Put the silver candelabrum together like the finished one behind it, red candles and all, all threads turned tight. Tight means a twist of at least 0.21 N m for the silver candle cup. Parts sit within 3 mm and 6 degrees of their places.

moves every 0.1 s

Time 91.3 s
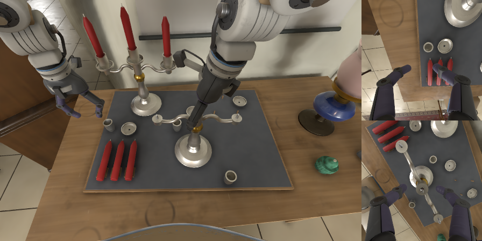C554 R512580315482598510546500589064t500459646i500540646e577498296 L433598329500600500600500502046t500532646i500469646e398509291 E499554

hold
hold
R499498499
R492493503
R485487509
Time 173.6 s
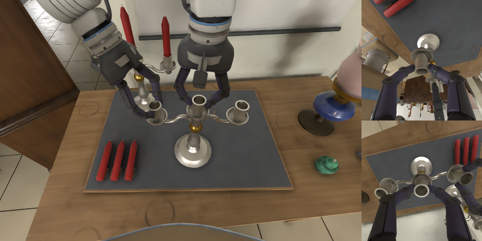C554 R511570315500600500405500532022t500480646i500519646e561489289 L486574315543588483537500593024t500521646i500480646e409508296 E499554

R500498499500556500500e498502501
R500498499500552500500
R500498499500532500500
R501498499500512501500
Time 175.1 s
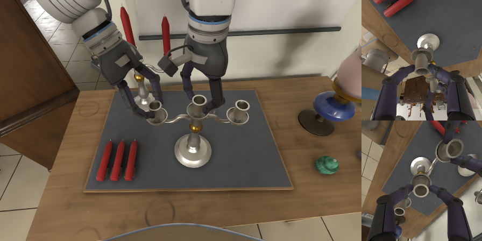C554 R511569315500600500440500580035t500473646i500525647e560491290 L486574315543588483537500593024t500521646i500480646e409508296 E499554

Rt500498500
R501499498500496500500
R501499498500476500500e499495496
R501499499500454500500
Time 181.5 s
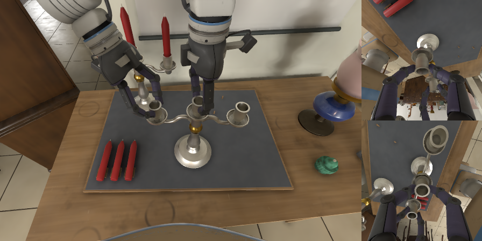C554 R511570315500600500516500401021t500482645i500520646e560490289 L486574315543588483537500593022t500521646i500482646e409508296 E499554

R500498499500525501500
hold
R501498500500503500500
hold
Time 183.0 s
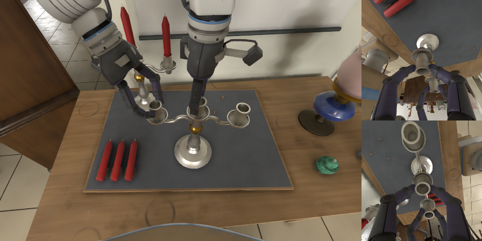C554 R511569315500600499472499404025t500481646i500522647e561490289 L486574315543588483537500593026t500523646i500481646e409508296 E499554

Rt500496500i500504500 Lt500504500i500495500
Rt500490500i500508499 Lt500508500i500490500
Ri500508499 Li500492500
Rt500494500i500504500 Lt500503500
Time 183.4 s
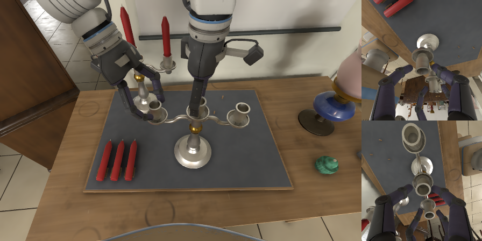C554 R511569315500600500472499404042t500471646i500530646e561490289 L486574315543588483537500593042t500531646i500472646e409508296 E499554

Li500498500
hold
Ri500499500
hold
R502498498 L501499499500499500500
R510493496 L501499499497492503500
R518487494500497500500 L501498498493483506500
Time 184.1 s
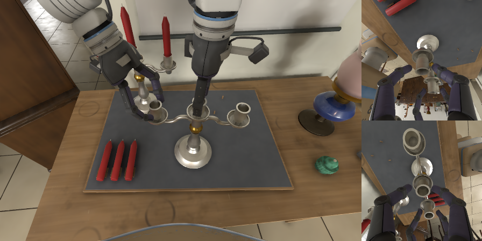C554 R514567314500600500473500404042t500471646i500529647e562489289 L486574315542589483529504596042t500530646i500471646e409508296 E499554

R521486493500481500500 L502498498490472510500
R519488494500464500500 L502498498487463513500
R516491496500455500500 L502498498486458514500
R515492497501452500500e510488488 L501498499486455514500e517491500
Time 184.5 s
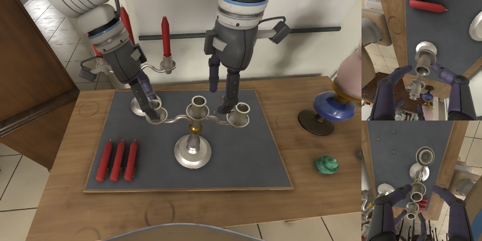C554 R521563313500600500525500403042t500471646i500529647e569484286 L486574315534593487472523593042t500530646i500471646e414508297 E499554

R514494498501450500500e508488487 L501499499487453514500e517487498
R513495498500450500500 L501499498489453513500e519486497
R512497500500450500500 L501499498490452513500e519485495
R512499501500451500500 L501498498492452512500e519487496
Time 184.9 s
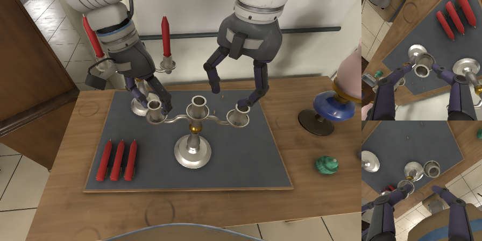C554 R526562313500600500584500445042t500471646i500529647e573479280 L486574315523597491416524548042t500530646i500471646e421501296 E499554

R512500501501450500500 L501498499493451512500e520487495
R512501501501450500500 L501499499494451511500e521487494
R512502501500451500500e505499499 L502499498496452510500e520490495
R511503502500451500500e506501502 L501498498498452510500e520491494
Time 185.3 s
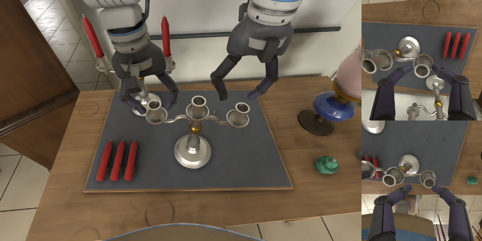C554 R532563314500600500599500516042t500471646i500529647e575478278 L486574315511599496403510477042t500530646i500471646e429496294 E499554

R511506502500450500500e507504504 L501499499499452509500e520491494
R510507501501451500500e507504504 L501499499500457507500e518493494
R508510501501453500500e505503504 L500498498501466506500
R506512500500458500500e504507508 L500498498501477504500e511497497
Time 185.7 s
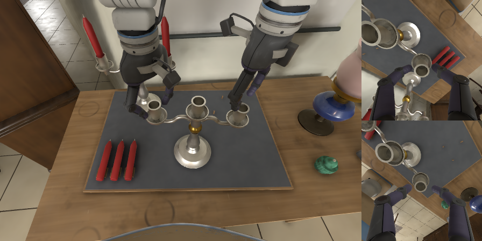C554 R536567315500600500565500576042t500471646i500529647e578479279 L486574315501600500430501428042t500530646i500471646e436493291 E499554

R503514499500470500500e503509510 L500499499501485502500
R501515499500483500500e501508509 L499499499500491501500e505497497
R500511499500493500500e499506507 L499499498500496500500
R499508499
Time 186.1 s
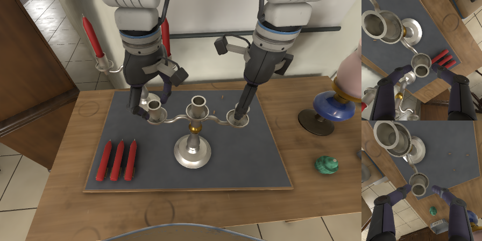C554 R536573315500600499545501589043t500470646i500529647e579481282 L486574315500600500439500421042t500530646i500471646e438491290 E499554

R499504499
hold
hold
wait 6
R499498499 L498499499
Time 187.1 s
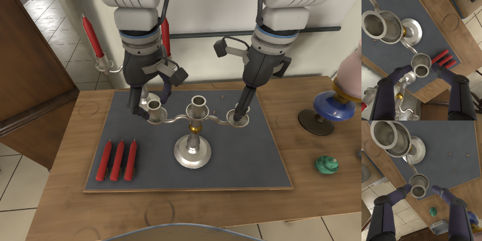C554 R536574315499600499545501589043t500470646i500529647e579482283 L486574315500600500439500421042t500530646i500471646e438491290 E499554

hold
hold
hold
R499499495 L499499500
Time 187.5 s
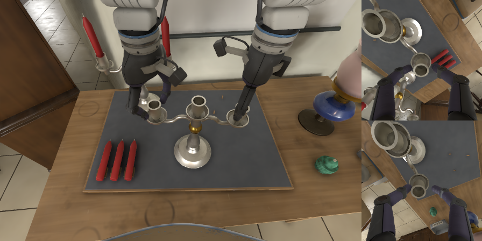C554 R536574315500600499545501589043t500470646i500529647e579482283 L486574315500600500439500421042t500530646i500471646e437491290 E499554

R498499492 L499499501
hold
hold
hold
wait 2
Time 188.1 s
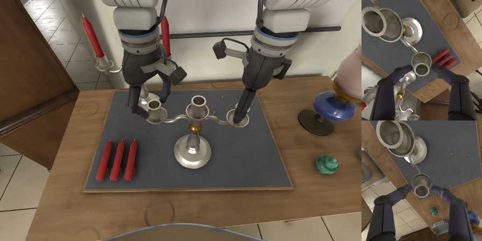C554 R536574314500600499545501589043t500470646i500529647e580482282 L486574316500600500439500421042t500530646i500471646e438492290 E499554

Rt500504500i500495500 Lt500495500i500504500
hold
Rt500504500i500495500 Lt500495500i500504500
Rt500504500i500495500 Lt500495500i500504500
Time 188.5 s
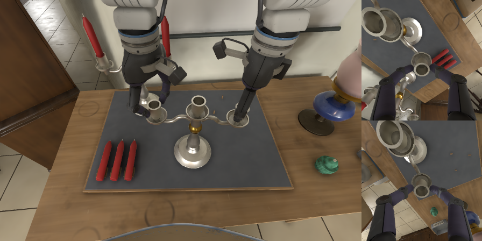C554 R536574314500600499545501589033t500475646i500524647e580482282 L486574316500600500439500421033t500525646i500475646e438492290 E499554

Rt500504500i500495500 Lt500495500i500504500
Rt500504500i500495500 Lt500495500i500504500
Rt500504500i500495500 Lt500498500i500504500
Rt500504500i500500499 Lt500500499i500504501
Rt500503499i500494498 Lt500498499i500501500
Rt500508497i500485495 Lt500491497i500509497
Rt500514494i500476491 Lt500485495i500517493
Rt500515494i500476490 Lt500482493i500523490
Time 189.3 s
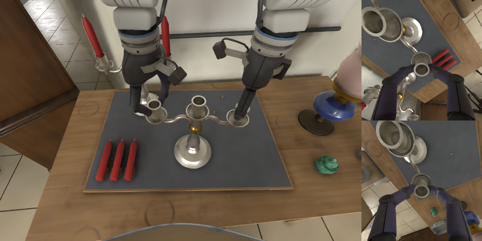C554 R536574314500600499545501589023t500480645i500519646e580482282 L486574316500600500439500421023t500520646i500480646e438492290 E499554

R500498498501512500500t500516494i500476490 L500499499500512500500
R500498498500535500500 L500499499500535500500
R501499499500551500500 L500499499500551500500e505491493
R501499499500556500500 L500499499500556500500
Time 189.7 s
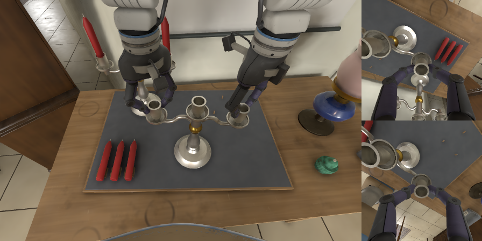C554 R536574314499600500584500553022t500480645i500519646e581483284 L486574316500600500407500463022t500519645i500480646e438490288 E499554

R501498499500557500500 L501498498501557500500
R500498499499558500500 L501499498500557500500
R500498498500556500500 L500499498500556500500
R500498498500556500500e501505504 L500498498500557500500e507491490
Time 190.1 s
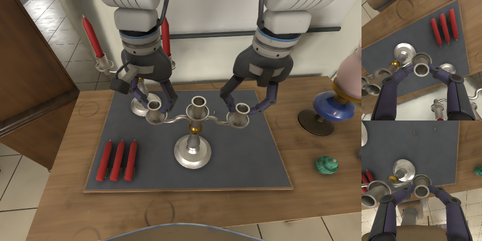C554 R536574314499600500596501472022t500480645i500519646e583487287 L486574316500600500411500546022t500519645i500481646e440486285 E499554

R500498498500557500500 L500498497500558500500
R499498498500556500500 L500498497500556500500
R499498498499557500500 L500499498501557500500
R499498498499556500500 L500499498501555500500
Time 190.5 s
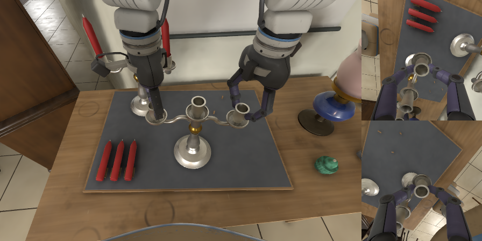C554 R536574314499600500543500410022t500480645i500519646e585489289 L486574316500600500474500597022t500519645i500481646e442483281 E499554

R499498498500557500500e499505505 L499498498500556500500
R498498498500557500500 L499498498500557500500e503500499
R498498498500557500500e497500500 L499498498500557500500
R498498498500557500500 L499498498500557500500e500501501
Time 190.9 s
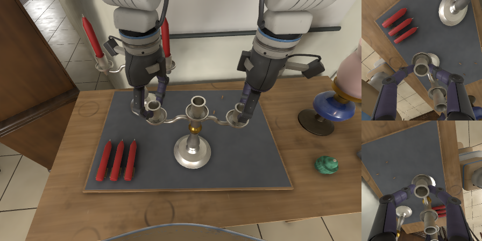C554 R536574313500600500461500408022t500480645i500519646e585491290 L486574315500600500555500583022t500519645i500481646e443481278 E499554

R498498498500557500500e498501501 L499498498500558500500e499502504
R498498499499556500500e497498499 L498499499500556500500e499502503
R498498499499556500500 L498498499500556500500e500501500
R498498499500556500500e498502502 L498498499500556500500e500501501
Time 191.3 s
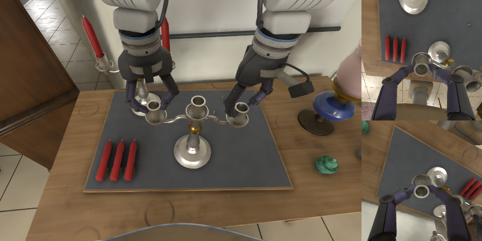C554 R536574313500600500405500468022t500480646i500519646e584490290 L486574315500600500599500514022t500519645i500481646e443481279 E499554

R499498499500557500500e498499500 L498498500500557500500
R499498499500556500500 L498498500500556500500e501500500
R499498499500557500500e499501501 L499498499500557500500e499502503
R499498500500558500500e498499500 L499498500500557500500e498502503
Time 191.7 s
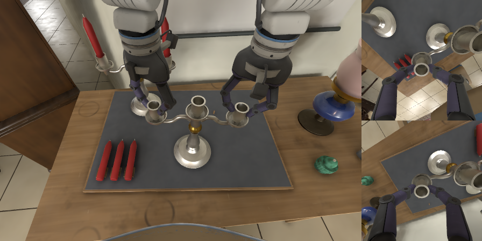C554 R535574313500600500412500548022t500480645i500519646e584491290 L486574316500600500577500436022t500519645i500481646e443482279 E499554

R500498500500545500500 L499498500500545500500
R500498499500522500500 L499498499500522500500
Le498502503
hold
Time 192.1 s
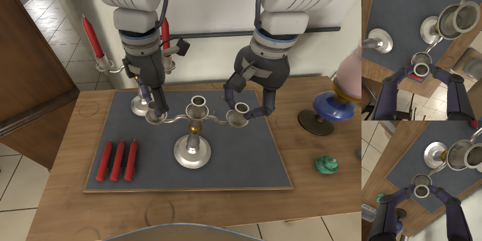C554 R535574314500600500431500572022t500480645i500519646e584491290 L486574316500600500555500416022t500519645i500481646e443482279 E499554

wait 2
Rt500508497i500488496 Lt500492497i500512496
Rt500499500i500499500 Lt500501500i500501500
Rt500498500i500502500 Lt500502500i500498500
Rt500496500i500504500 Lt500503500i500496500
Rt500494500i500506500 Lt500505500i500494500
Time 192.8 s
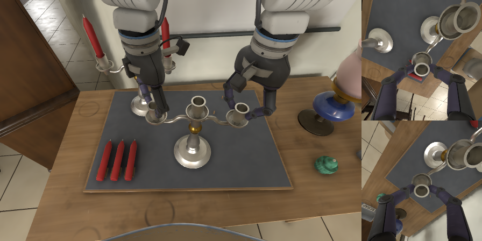C554 R536574314500600500431500572028t500477646i500522647e584491290 L486574316500600500555500416027t500523646i500479646e443482279 E499554

Ri500506500 Lt500506500
Ri500504500 Lt500504500
hold
R499499498500488500500 L499499499500487500500i500499500
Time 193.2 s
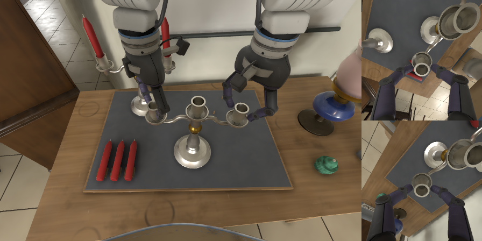C554 R536574314500600500431500572038t500472646i500527647e584491290 L486574316500600500555500416037t500528646i500474646e443482279 E499554

R499499499500466500500 L499499499500465500500
R500499499500451500500e497494495 L500499499501449500500
R500498499500446500500 L500500499501443500500
R500498498501446500500 L500499498500443499500
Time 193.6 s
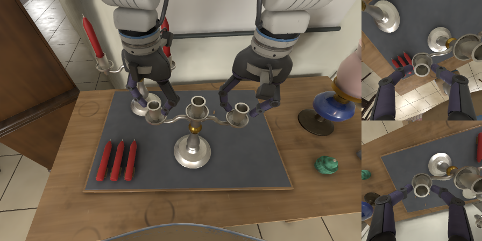C554 R536574314500600500402500518038t500472646i500527647e583488288 L486574316500600500595500468038t500528646i500473646e441484283 E499554

R500499499501445500500e496494495 L500499498500443499500
R499499499500445500500 L499499499500443500500
R499498499500445500500 L499499499500442500500
R500499498500446500500 L500499499500443500500
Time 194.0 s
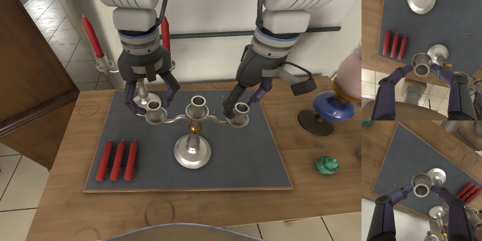C554 R536574314499600500420499440038t500472646i500527647e583486286 L486574316500600500586499550038t500528646i500473646e438488287 E499554

R500499498501446500500e495493494 L500499498500443500500
R500498499501446500500 L500499498500444500500
R500498499500446500500 L499499498500443500500e501506505
R500499498500445500500 L500499499500442500500e502502501
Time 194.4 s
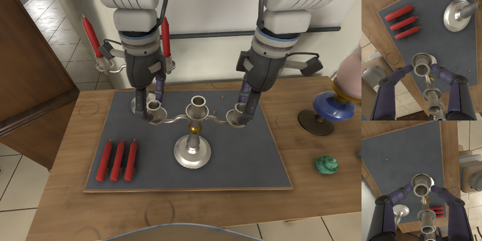C554 R536574314500600500488500401038t500472646i500527647e581483284 L486574316500600500519500598038t500528646i500473646e437492290 E499554

R499499498501445500500 L500499499500443500500e503501500
R500499499501445500500 L500499498500443500500e502501501
R500498499500446500500e497498499 L499499498500443500500e501502502
R500498499500446500500 L499499499500443500500e501502501
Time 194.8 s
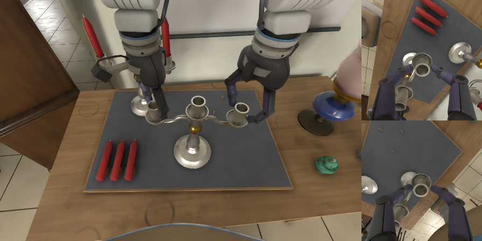C554 R536574314500600500564500423038t500472646i500527647e579481282 L486574316500600501439499579038t500528646i500473646e438492290 E499554

R500499499500446500500e499501501 L500499500500443500500e501501500
R500499499501445500500e501502503 L500498499500442499500e501501501
R499499499501446500500 L500498499500444499500e500500500
R499499499500446500500e500502502 L500499499500444500500e501501501
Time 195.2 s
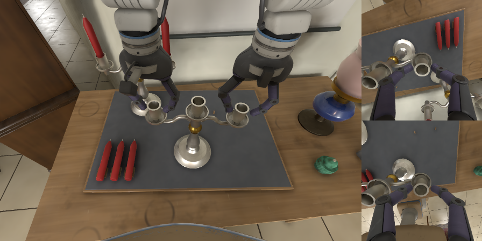C554 R536574314500600500600500494038t500472646i500527647e579481281 L486574316500600500400500506038t500528646i500473646e438492290 E499554

R500498499500446500500 L499499499500443500500e502501501
R500499499500445500500e501502503 L499499499500455500500
R500499499501446500500 L499499498500479500500
R499499499500458500500
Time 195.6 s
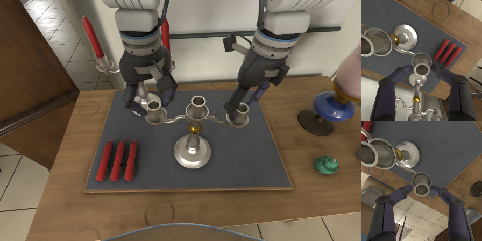C554 R536574314500600500574500568038t500472646i500527647e579481281 L486574316500600500415500447038t500528646i500473646e438492291 E499554

R499498499500478500500
hold
hold
Rt500505500i500495500 Lt500495500i500505500
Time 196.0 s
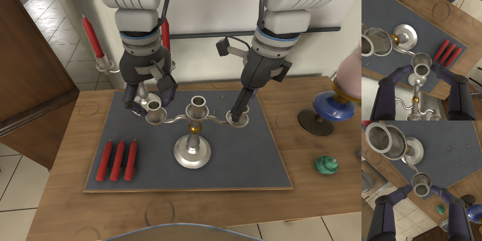C554 R536574314500600500559500581038t500472646i500527647e579480281 L486574316500600500415500447038t500528646i500473646e438492291 E499554

hold
Ri500495500
Rt500505500i500494500 Lt500495500i500505500
Ri500495500 Li500504500
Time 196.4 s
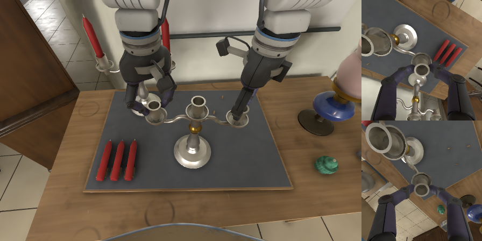C554 R536574314500600500559500580026t500478646i500521647e579480281 L486574316500600500415500447026t500522646i500479646e438492291 E499554

Rt500505500i500494500 Lt500498500i500504500
Rt500503499i500494498 L500499499t500497499i500504499
Rt500509496i500485494 Lt500491497i500513495
Rt500515493i500476489 Lt500485494i500521491
Rt500516493i500476489 Lt500483493i500523490
R500499498500504500500t500516494i500476490 L500498499500503500500
R499498498500523500500 L500498499500523500500
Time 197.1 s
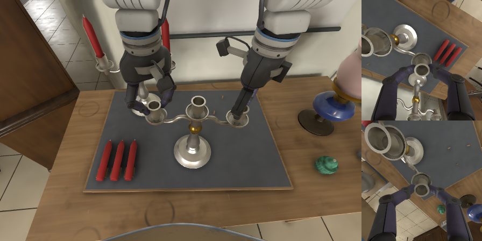C554 R536574314500600500561500579022t500480645i500519646e579481281 L486574316500600500414500449022t500520645i500481646e438492291 E499554

R499498498500544500500 L500498498500544500500
R499499498500555500500 L499498498500555499500e502491492
R499498498500556500500 L499498498500556499500
R499498498500556500500 L499498498501556500500
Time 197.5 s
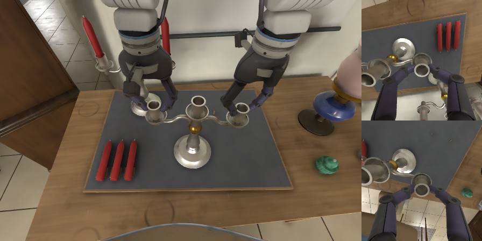C554 R536574313500600500598500519022t500480645i500519646e581483283 L486574316500600500402500519022t500520645i500481646e438489287 E499554

R498499498500558500500 L500498498501557500500
R498498498500557500500 L500498498500557500500e506491491
R498498499500557500500 L499498498500557500500
R498499499500556500500e500506506 L499498498500555500500
